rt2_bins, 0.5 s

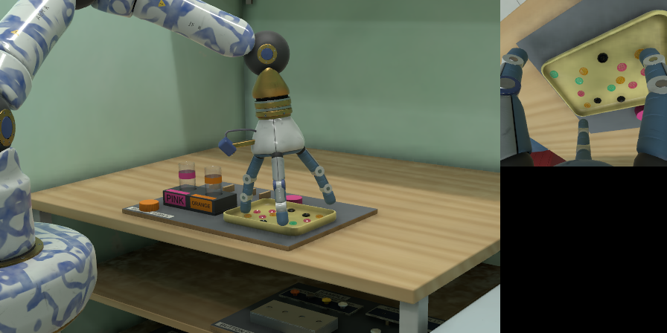R 548 -79 43, 3 -12 -99, 74 66 -6, 142, tips 0 -82 147, 71 41 147, -72 41 147. Base. Camera -382 -1025 406, 65 72 -22, 74 -67 -3

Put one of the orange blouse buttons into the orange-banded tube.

0 124 117 126 128 128 128 0 128 128 128 128 128 128 128 128 128 128 128 128
